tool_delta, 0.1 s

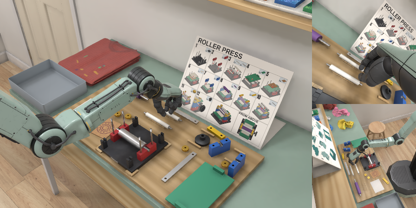R 0 874 1048, 2 100 4, 69 -4 72, 8, tips 20 44 148, 30 70 149, 8 71 149, -13 48 78. Base. Camera 965, -3 62 78, 100 4 0

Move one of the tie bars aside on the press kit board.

R499542511497499500506t500496501i500502501m500502501r500500501 B500500500
